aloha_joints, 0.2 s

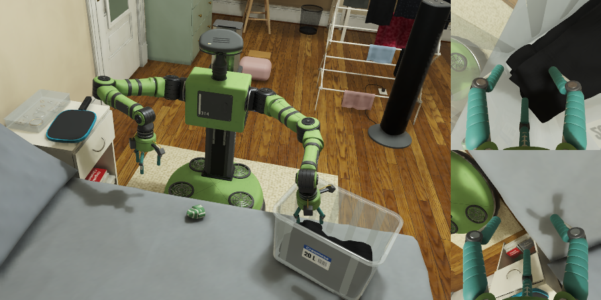R joints 107 58 -102 122 -86 85 -28, 422 -220 154, 9 0 -100, 100 2 9, 90. L joints 98 45 -106 51 90 -100 -25, 528 458 131, -24 21 -95, 50 86 7, 84. Torso joints 374. Camera 1692 280 1222, -80 -11 -58, -18 98 6
[1.706, 0.782, -1.849, 0.893, 1.566, -1.750, -0.432, 0.82, 1.867, 1.010, -1.780, 2.121, -1.492, 1.485, -0.491, 0.88, 0.374]

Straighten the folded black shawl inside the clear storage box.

[1.693, 0.815, -1.820, 0.929, 1.569, -1.697, -0.617, 0.74, 1.867, 1.010, -1.780, 2.121, -1.493, 1.485, -0.491, 0.88, 0.374]
